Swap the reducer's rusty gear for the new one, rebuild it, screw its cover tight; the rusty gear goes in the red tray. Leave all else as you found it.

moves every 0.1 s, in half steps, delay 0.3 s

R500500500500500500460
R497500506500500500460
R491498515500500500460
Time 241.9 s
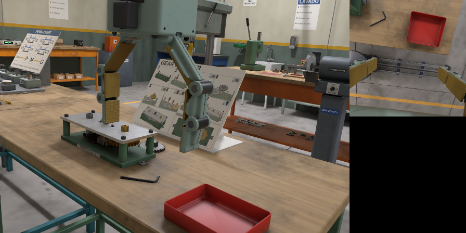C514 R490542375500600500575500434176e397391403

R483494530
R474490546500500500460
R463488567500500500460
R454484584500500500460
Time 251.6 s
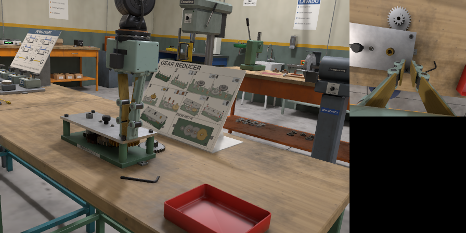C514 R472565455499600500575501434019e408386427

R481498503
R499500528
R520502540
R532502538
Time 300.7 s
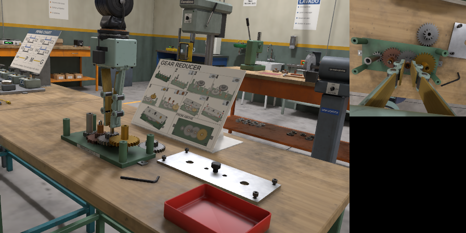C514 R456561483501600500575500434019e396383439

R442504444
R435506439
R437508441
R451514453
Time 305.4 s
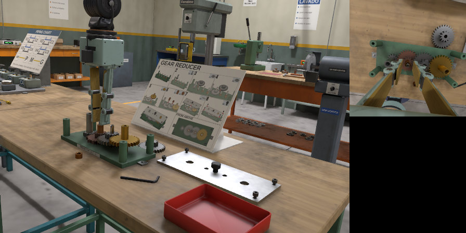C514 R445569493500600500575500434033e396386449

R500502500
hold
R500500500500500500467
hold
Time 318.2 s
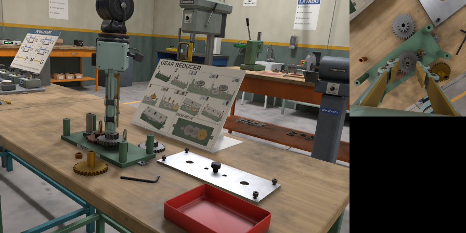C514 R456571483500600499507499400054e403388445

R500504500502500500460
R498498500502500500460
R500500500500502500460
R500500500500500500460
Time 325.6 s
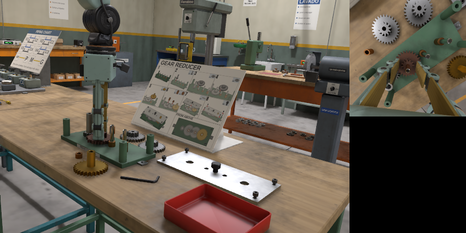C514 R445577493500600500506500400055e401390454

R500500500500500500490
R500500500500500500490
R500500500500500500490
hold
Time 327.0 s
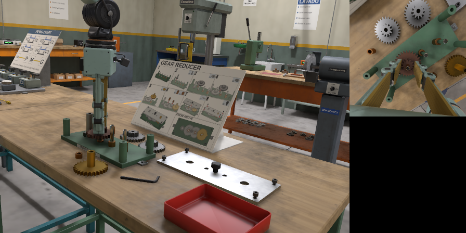C514 R445568493500600500506500400040e394385448

R525472474
R540492454
R551496437
R561500425
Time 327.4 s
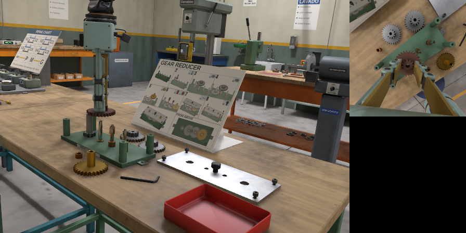C514 R446554491500600500507500400040e388380440

R564500419
R564500417
R564500417
R566500418
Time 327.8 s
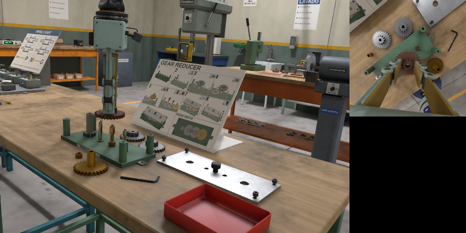C514 R458554477499600502507502400040e395380432

R566500418
R567500416
R566498418
R566498418
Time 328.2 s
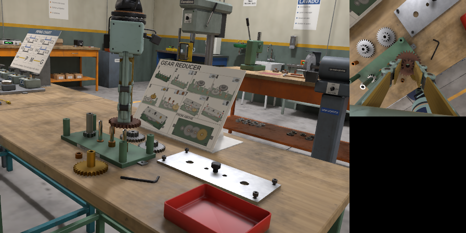C514 R472554459499600502507502400040e403382424

R566500418
R566500418
R566500418
R566500418
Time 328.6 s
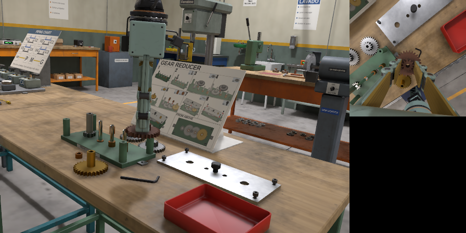C514 R487554440499600502506502400040e411385415

R566500418
R566500418
R566502418
R568500418
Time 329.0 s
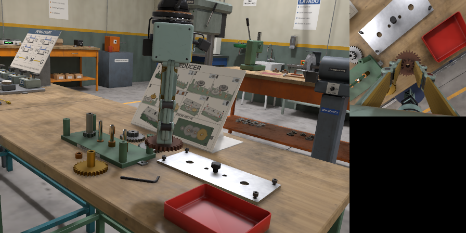C514 R501555422499600502506502400040e420389407

R566500420
R561500427
R551500436
R538506454
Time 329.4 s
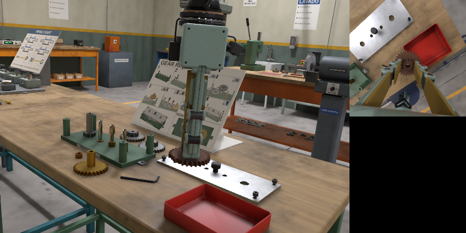C514 R515555404498600502506502400040e429394398

R525516472
R512540488
R505556497
R500556500
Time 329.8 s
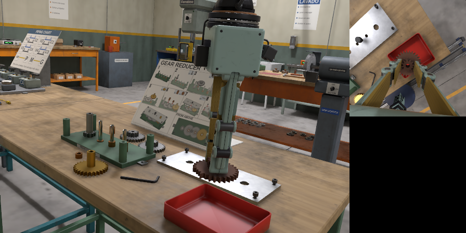C514 R525557392499600501506501400040e435399392

R500536502
R500514502
hold
hold
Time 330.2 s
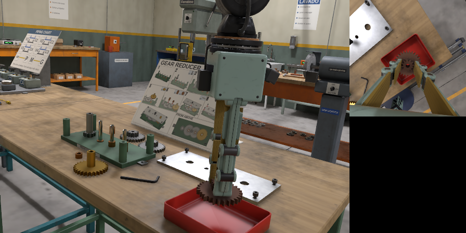C514 R526568391500600500506500400040e440403392

hold
R500506500
R500518500
R500532500
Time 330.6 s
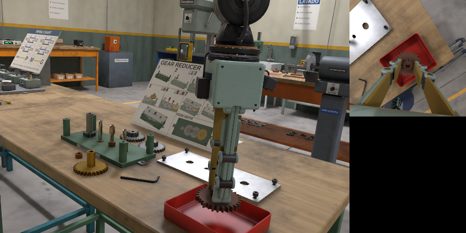C514 R526570391500600500506500400040e441404392

R500538500
R500536500
R498528500
R498514500
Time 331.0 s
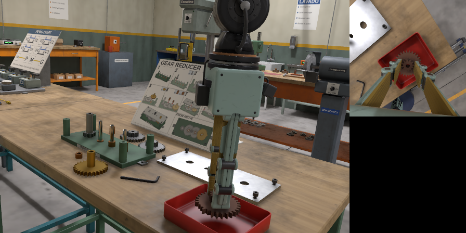C514 R526575391500600500506500400040e444407392

R498504500
R500500500
hold
hold
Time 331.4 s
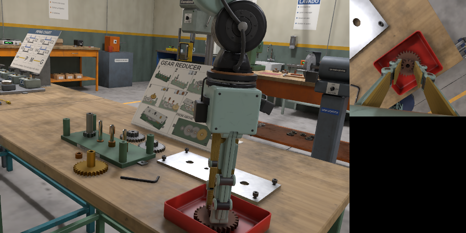C514 R526581391500600500506500400040e446409392

R500502500500500500514
hold
hold
hold
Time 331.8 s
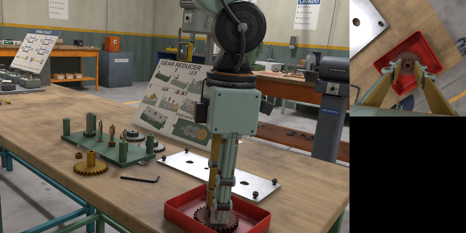C514 R526581391500600500506500400040e447409392

hold
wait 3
R500484500
R500464500
R498434500
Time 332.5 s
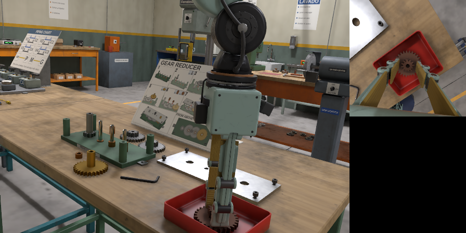C514 R526581391500600500506500400054e447409392

R500416500
R500412502
R499422504
R493450517500498502500
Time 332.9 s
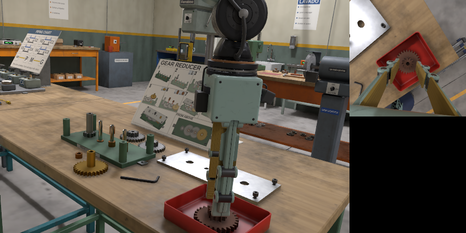C514 R526571391500600500506500400054e440403393

R486478536500494502500
R477496563500492502500
R469500580500490500500
R464502593500488500500
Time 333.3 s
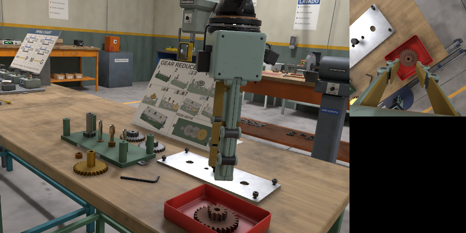C514 R525557394501600500507500400054e433397395

R463502599502488502500
R463500601502488502500
R461502599502488502500
R459502601502486500500
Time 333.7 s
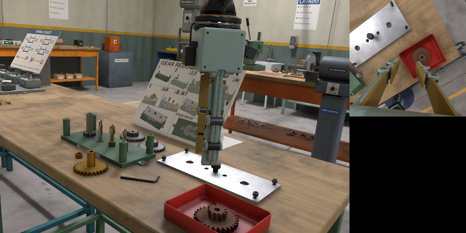C514 R518557412501600499516499401054e428394405

R461504601504486501500
R461502601504488503500
R463502599504488503500
R461502601504488503500
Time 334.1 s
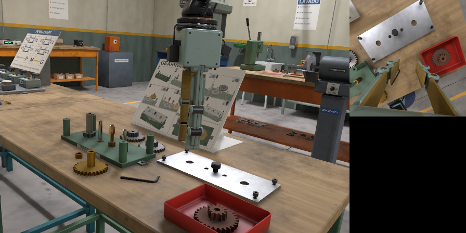C514 R510557434501600498525498403054e424393417

R461502601504488501500
R461504601504488501500
R459502601504488503500
R461502601504488503500
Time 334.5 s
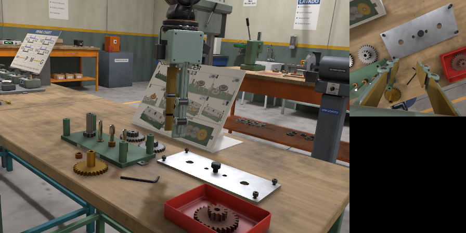C514 R501558456501600499534498406054e419392428

R463502599504486503500
R465502587504488501500
R471504574504490501500
R481514552
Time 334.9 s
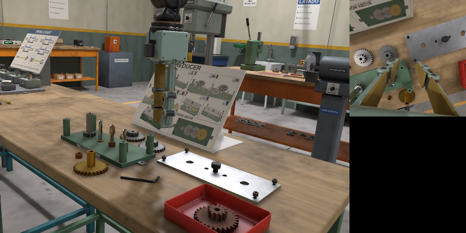C514 R492558478501600498543498410054e415393440

R491530531504496503500
R496556513
R499572504
R502564498
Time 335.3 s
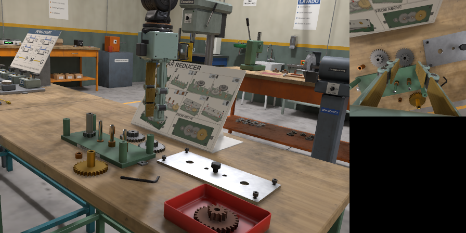C514 R487560492501600499548498412054e415395447

R502542498
R498518498
R500506500
hold
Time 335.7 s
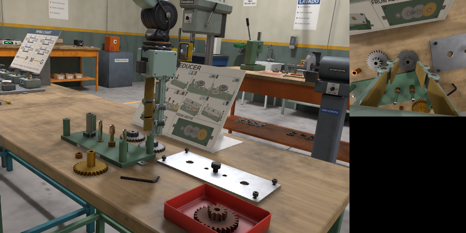C514 R487574493499600499549500413054e421402451

hold
hold
R500504502
R500516502
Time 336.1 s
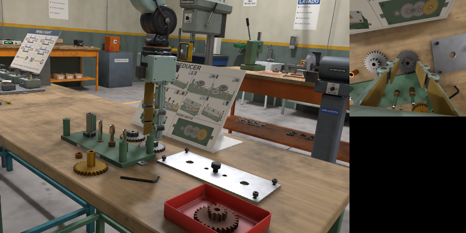C514 R487575493500600500549500413054e421402451

R500528500
R502530500
R502526500
R500514500
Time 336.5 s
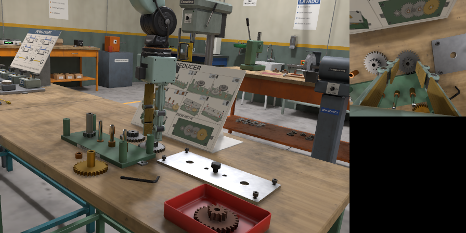C514 R486578493500600500549500413054e423403452

hold
hold
R500500500500502500460
R500500500500502500460
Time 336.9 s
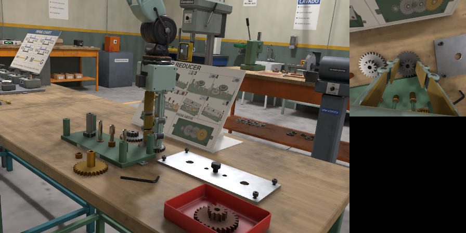C514 R487582493500600500549500413054e425405453

R500500500500500500460
R500500500500498500460
R500500500500500500490
R500500500500500500490
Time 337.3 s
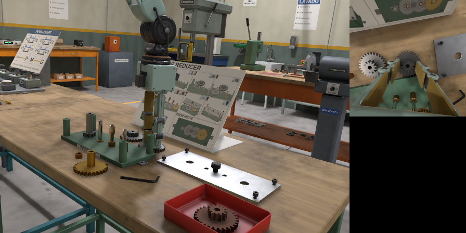C514 R487582493500600500548500412041e425405453

R500500500500500500490
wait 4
R503482505
R505466507
R505454507
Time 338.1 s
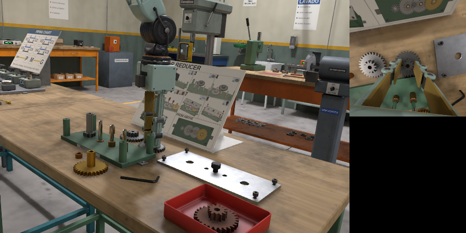C514 R487582493500600500548500413040e425405453

R505458505
R504472503
hold
hold
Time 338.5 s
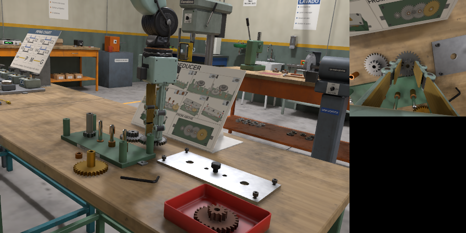C514 R488574494500600500548500413040e422402452

hold
R500480500
R500460500
R498432500
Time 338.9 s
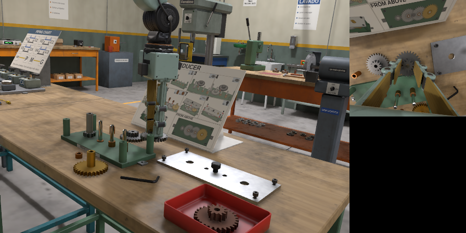C514 R488573495500600500548500412040e421402451

R498416500
R492422499500502500500
R484446499500504500500
R462476500500510500500
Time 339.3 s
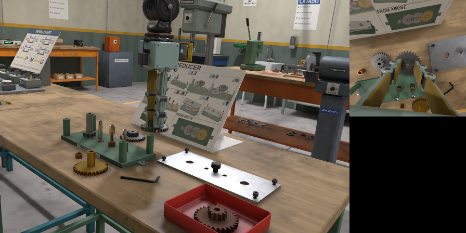C514 R488560495500600500548500412040e415396447

R438494498500516500500
R413502498500520500500
R397504497500524502500
R390502494499526504500
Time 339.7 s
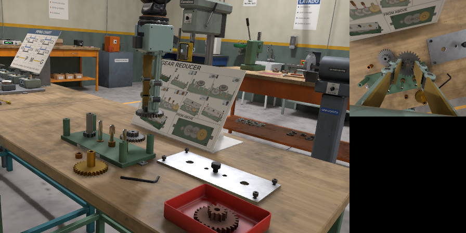C514 R480554494501600501542500409040e407390444

R393502494499526504500
R407502497499522506500
R425502498499518506500
R452504496499512506500
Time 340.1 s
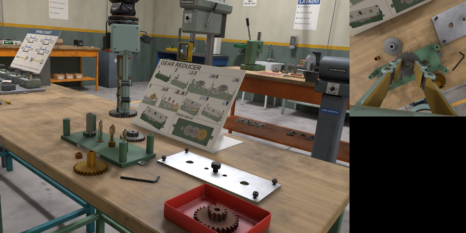C514 R457555493503600501523500403040e393383443

R474504498
R492512501499502504500
R500520500
R502520500
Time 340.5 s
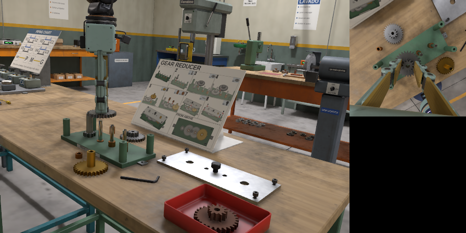C514 R445557493501600500514500401040e388381443

R500516500
R500510500
R500508500
hold
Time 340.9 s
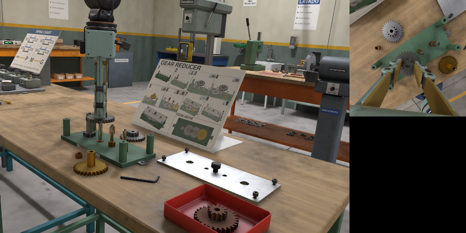C514 R445561493500600500513500401040e391383445

hold
hold
hold
R500500500
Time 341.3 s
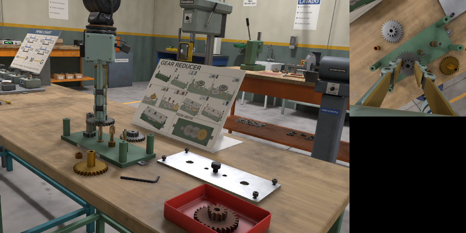C514 R445563493500600500513500401040e392383446

R500504500
R500512500
R500520500
R500530500
R500536498
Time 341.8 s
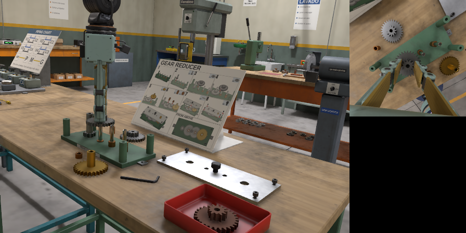C514 R445564493500600500513500401040e393384447

R500534500
R500528500
R500522500
R500518500
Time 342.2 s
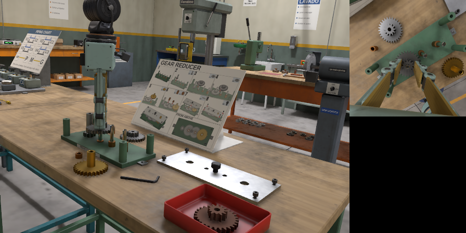C514 R445572493500600500513500401040e398388451

R500510500
R500508500
hold
hold
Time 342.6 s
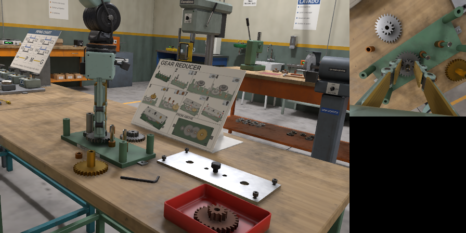C514 R445577493500600500513500401040e400390454

hold
hold
R500502500500500500514
hold
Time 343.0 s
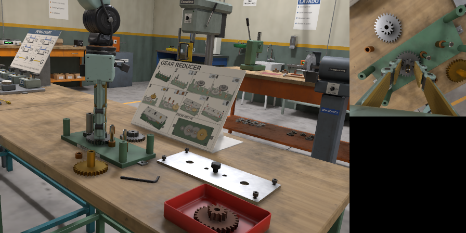C514 R445577493500600500513500401040e401391454

hold
hold
hold
hold
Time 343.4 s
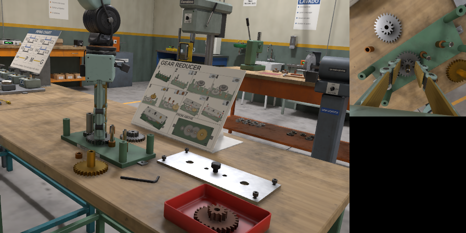C514 R445578493500600500513500401055e401391454

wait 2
R500484500
R500464500
R498434498
R502416500
R504420503
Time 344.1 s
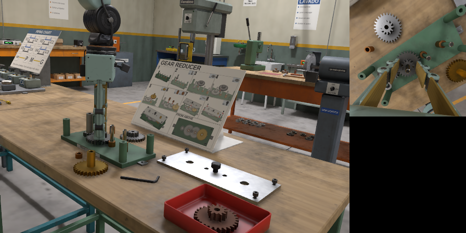C514 R445575493500600500513500401054e399389452

R509440510
R524470524500502502500
R542492541500504500500
R561508559500506502500
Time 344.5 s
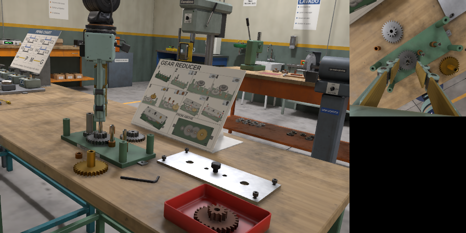C514 R445559493501600500513500401055e389382444

R570510568500506500500
R574510569500506498500
R563510561500506498500
R545516544
